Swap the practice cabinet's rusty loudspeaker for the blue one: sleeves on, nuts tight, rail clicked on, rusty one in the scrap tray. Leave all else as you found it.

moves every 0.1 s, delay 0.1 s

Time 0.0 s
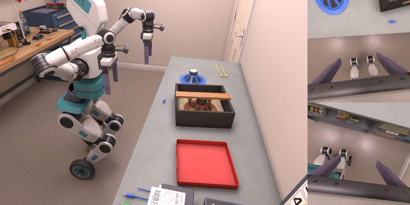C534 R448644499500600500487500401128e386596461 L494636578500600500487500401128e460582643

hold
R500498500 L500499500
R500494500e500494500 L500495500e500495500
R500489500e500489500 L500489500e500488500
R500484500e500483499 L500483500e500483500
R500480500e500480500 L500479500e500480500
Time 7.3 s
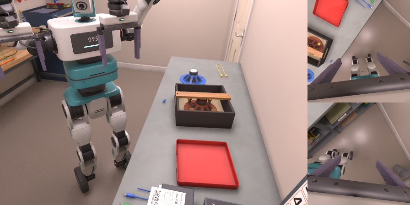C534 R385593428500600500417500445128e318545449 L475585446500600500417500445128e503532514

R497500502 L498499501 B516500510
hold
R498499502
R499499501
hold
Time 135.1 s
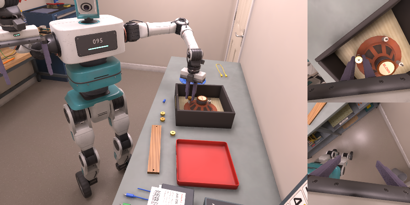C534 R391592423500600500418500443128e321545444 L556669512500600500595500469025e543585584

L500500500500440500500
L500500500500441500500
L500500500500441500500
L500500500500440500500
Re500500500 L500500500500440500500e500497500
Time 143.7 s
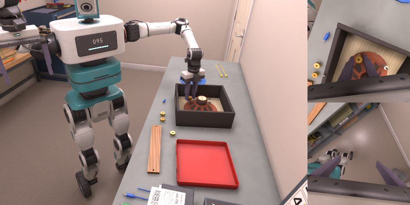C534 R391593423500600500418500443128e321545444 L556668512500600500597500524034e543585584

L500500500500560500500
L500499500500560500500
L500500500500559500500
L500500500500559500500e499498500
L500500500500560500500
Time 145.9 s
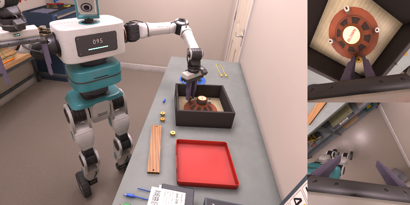C534 R391593423500600500418500443128e321545444 L556668512500600500428500431025e543585584

L500500500500447500500
L500500500500441500500e499498499
L500500500500440500500
L500500500500441500500
L500500500500441500500
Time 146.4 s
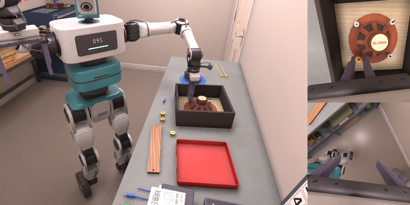C534 R391593423500600500418500443128e321545444 L556668512500600500525500403025e543585584

L500500500500440500500
Re500500501 L500500500500440500500e500498499
L500500500500440500500
L500500500500441500500
L500500500500441500500
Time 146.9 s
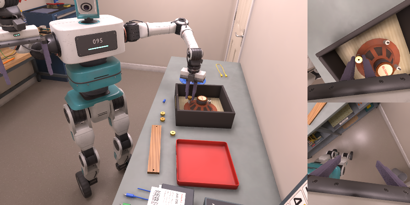C534 R391593423500600500418500443128e321545444 L556668512500600500598500480025e543585584

L500500500500440500500
L500500500500440500500
Re500500500 L500500500500440500500e500497500
L500500500500440500500
L500500500500441500500
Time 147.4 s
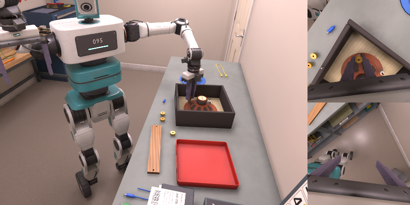C534 R391593423500600500418500443128e321545444 L556668512500600500560500580025e543585584

L500500500500441500500
L500500500500440500500
L500499500500440500500
L500499500500440500500
L500499500500441500500e499498501
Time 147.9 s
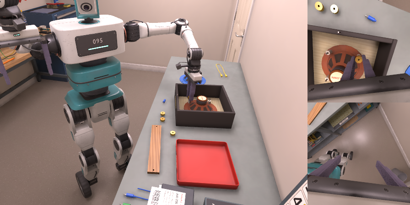C534 R391593423500600500418500443128e321545444 L556668512500600500454500589025e543586584

L500499500500443500500
L500499500500454500500
L500499500500467500500
L500499500500483500500
L500499500500494500500
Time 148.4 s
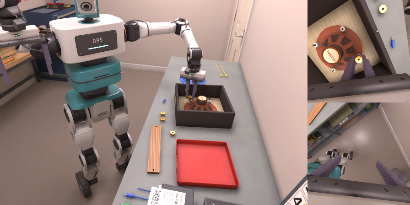C534 R391593423500600500418500443128e321545444 L556667512500600500406500535025e543585584

hold
hold
L500487500
L498472499500502500500
L491459497500508500500
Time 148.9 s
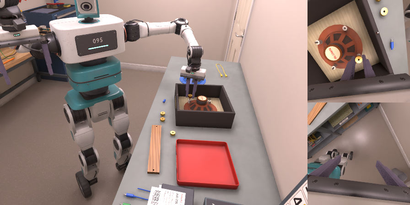C534 R391593423500600500418500443128e321545444 L556662512500600500406500535025e542585585

L480456494500516500500
Re500500501 L464468489500523500500e502490492
L450484485501528500500
L444494483501530500500
L444502483500530501500
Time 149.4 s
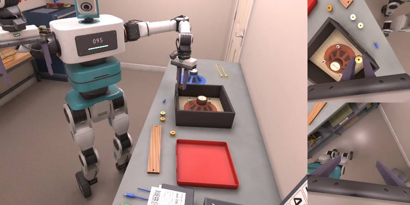C534 R391593423500600500418500443128e321545444 L532647504501600500434501575025e544580579

L449516485500529502500
L457531487500529501500e506499469
L474546492500528501500
L490553496499524501500
L498550499499515501500
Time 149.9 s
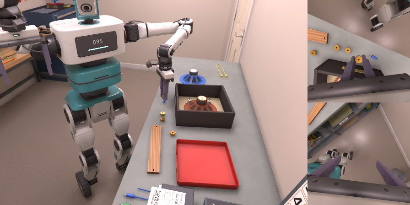C534 R391592423500600500418500443128e321545444 L516669499500600501478499598025e548583566

L501540501499506500500
L501525500
L500514500500500500500
L500506500
L500502500500500500510
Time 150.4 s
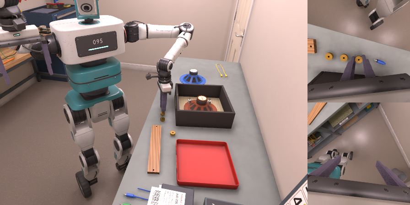C534 R391593423500600500418500443128e321545444 L517679499500600500481500598025e548587563

L501501500
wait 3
L500500500
hold
hold
L500485500
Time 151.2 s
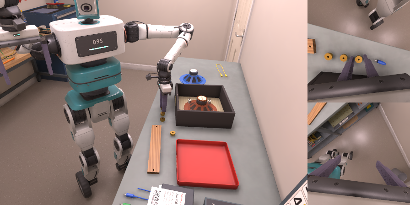C534 R391593423500600500418500443128e321545444 L517679499500600500481500598035e548587564

L500469500500499500491e499487507
L500453500500494500500e499481510
L502444498500489500500
L515446493500485500500
L530456486501482500500
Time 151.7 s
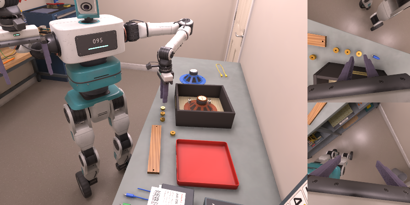C534 R391593423500600500418500443128e321545444 L518657499500600499470501595026e547579568

L545474479501481501500
L554491475500482501500
L557500474500482500500e501496483
L555504475500483499500
L542509481500489498500
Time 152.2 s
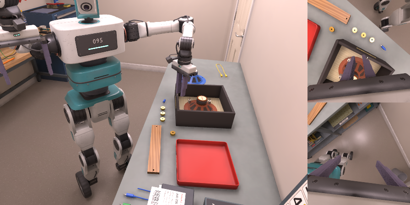C534 R391593423500600500418500443128e321545444 L547648486499600500437499578026e548577561

L526515488500495499500
L513512495
hold
hold
hold
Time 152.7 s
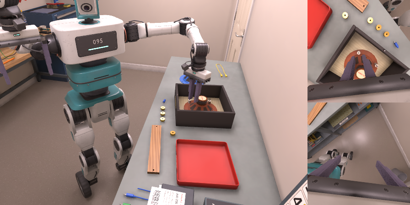C534 R391592423500600500418500443128e321545444 L554652483499600500433500575026e548578558

L500511499
L500524499
L500533500
L500535500
L500530500
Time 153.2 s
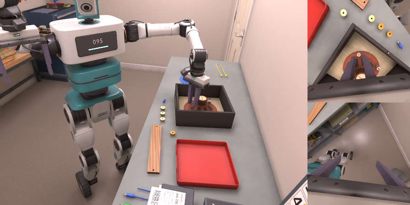C534 R391593423500600500418500443128e321545444 L554663483500600500434499575026e548582556

L500523500
L500514500
L500508500
L500505500
L500503500
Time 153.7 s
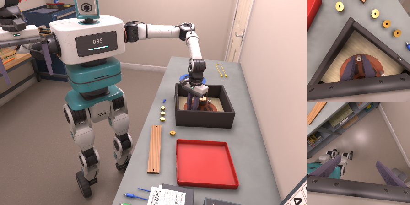C534 R391593423500600500418500443128e321545444 L554672483500600500434500575026e548585555

hold
hold
L500500500500499499486
hold
L500501500500500500500
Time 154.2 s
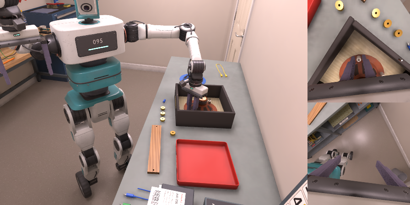C534 R391593423500600500418500443128e321545444 L554673483501600500433500574026e548585555

hold
L500500500
hold
hold
hold
L500486500
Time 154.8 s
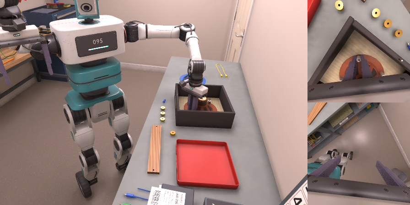C534 R391593423500600500418500443128e321545444 L554672483500600500433500574015e548585555

L501469501
L502453504e499482510
L505447510e498480516
L513457527
L521474544
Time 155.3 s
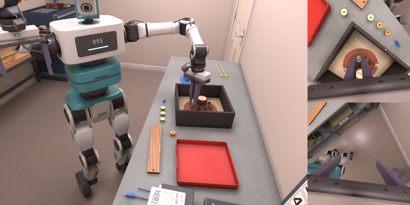C534 R391593423500600500418500443128e321545444 L557650488501600500433501574015e548578563

L526488554
L527497557
L528501558
L528501558
L528500557
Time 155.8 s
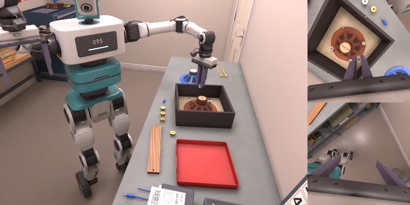C534 R391593423500600500418500443128e321545444 L571648519500600499433500574015e541584588

L528501557
L527508555
L524519551
L516537534
L509552517
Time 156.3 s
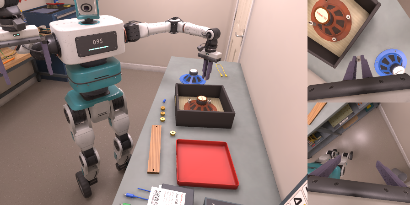C534 R391592423500600500418500443128e321545444 L584656546499600500433500574015e533588602

L504553506
L501544501
L500529499
L500516499
L499507500
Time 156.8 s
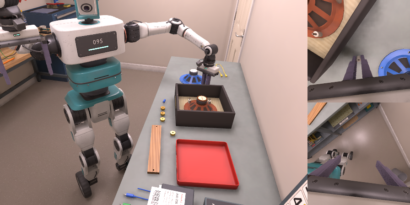C534 R391593423500600500418500443128e321545444 L585677548500600500433500574015e535588600

L499503500500500500511
hold
L500500499
hold
hold
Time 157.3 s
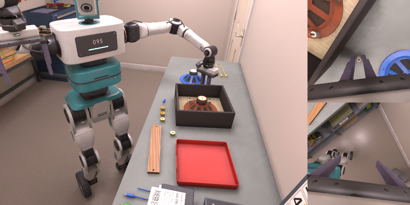C534 R391593423500600500418500443128e321545444 L585677548500600500433500574026e535588600

hold
L500486500
L500471500500502500500
L500456500500509500500
L500446497500518500500
L499448483500528500500
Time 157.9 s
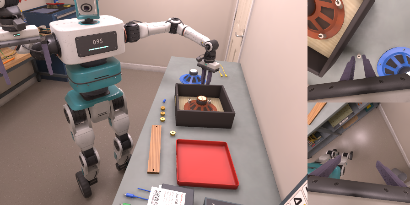C534 R391593423500600500418500443128e321545444 L585663548500600500440500580026e533588602

L499458467500535500500
L499475451501537501500e520489467
Re499498500 L498491442501538501500e522484458
L497499438500538500500
L499499438499537499500
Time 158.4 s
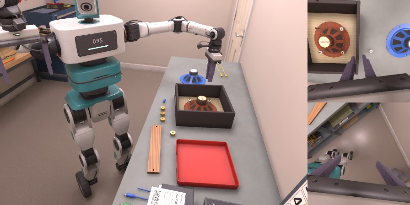C534 R391593423500600500418500443128e321545444 L584648525500600500503500600026e543582584

L497501438500537500500
L498501438500537500500
L498502440499535500500
L498504443499530500500e501494448
L499509458499520499500e499498461
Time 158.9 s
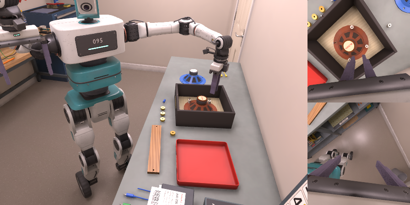C534 R391593423500600500418500443128e321545444 L583649488499600500569500573026e548578554

L499512474499509499500
L500510489
hold
hold
L500500500500500500500
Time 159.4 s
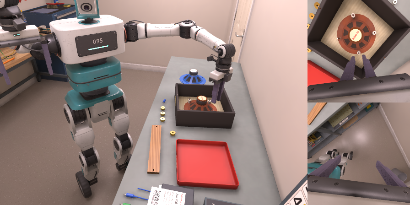C534 R391592423500600500418500443128e321545444 L583652481500600500574500567026e548579547

hold
L500500500
L500501501
L500511500
L500523500
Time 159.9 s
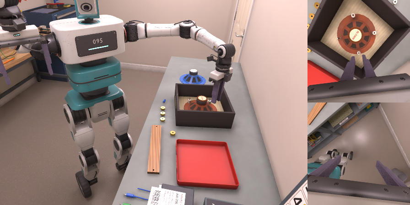C534 R391593423500600500418500443128e321545444 L583654481500600500574500567026e548580547

L500532500
L500535500
L500530500
L501522500
L501514500
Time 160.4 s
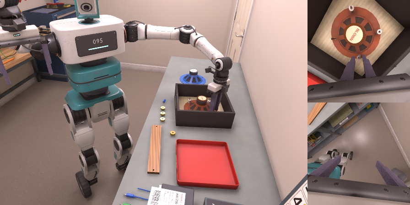C534 R391593423500600500418500443128e321545444 L583671481499600500574500567026e548586545

L500509500
L499505500
L500502500
hold
L500500500500500500486
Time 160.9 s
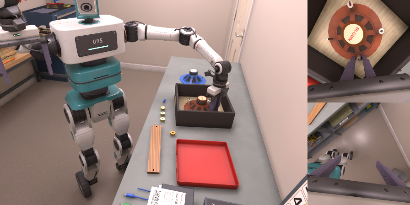C534 R391593423500600500418500443128e321545444 L583673481500600500574500567026e548587545

hold
L500501500
hold
hold
hold
L500487500
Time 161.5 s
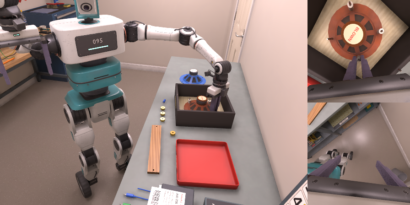C534 R391593423500600500418500443128e321545444 L583673481500600500574500567015e548588545

L500471500
L499454503
L498447510500500500500
L495456528
L493472547
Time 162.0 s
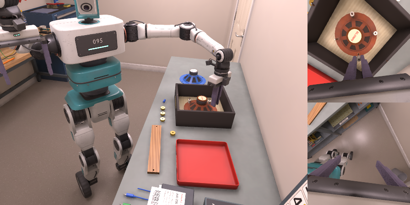C534 R391593423500600500418500443128e321545444 L582651487501600500574500567015e548579554

L492487558
L490497561
L490501562
L490501563
L490501563
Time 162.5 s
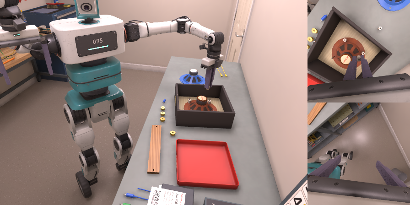C534 R391593423500600500418500443128e321545444 L577647519501600499574500567015e542583587

L490503562
L491511559
L491523552e471516537
L494540534e480513523
L498553515e492507508
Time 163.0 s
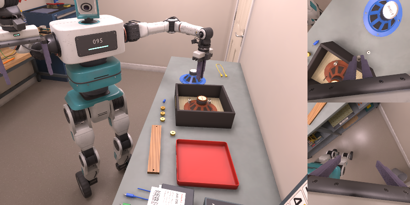C534 R391593423500600500418500443128e321545444 L572655546500600499574500567015e527591608

L500551505
L500540501
L500525500
L500514500
L500506500
